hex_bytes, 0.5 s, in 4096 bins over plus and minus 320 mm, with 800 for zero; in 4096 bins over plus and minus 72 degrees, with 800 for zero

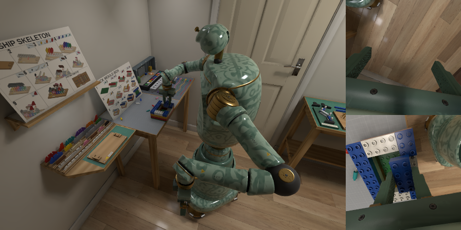R -41 688 1044, -1 100 1, 94 1 -35, 31. L 46 709 352, 0 100 0, -10 0 -100, 110. Base. Camera 792, 0 61 79, 100 0 0

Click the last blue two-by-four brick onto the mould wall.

7BF84B825800800800FEE800800800800800800000800800800
